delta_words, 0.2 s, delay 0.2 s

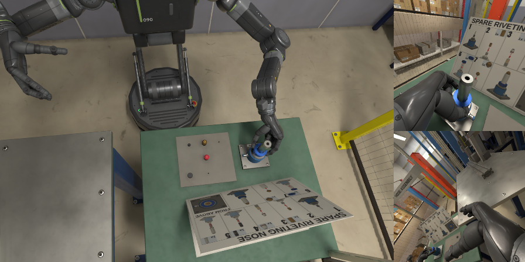R -315 525 344, 95 24 -19, -23 13 -97, 96, tips 15 -12 123, 21 106 124, 4 106 125, -13 107 122, -28 104 102. L 298 822 243, -34 73 -59, -86 1 50, 27, tips 15 -16 124, 15 -72 125, 6 -45 63, -10 -42 56, -22 -42 51. Base. Camera 911, 7 93 35, 100 -7 0

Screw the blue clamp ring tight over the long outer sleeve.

R right 0 tipaway 0 L left 1 up 3 away 1 tipaway 0 open 2t500501500i500498500m500500500r500500499l500500500 B500500500
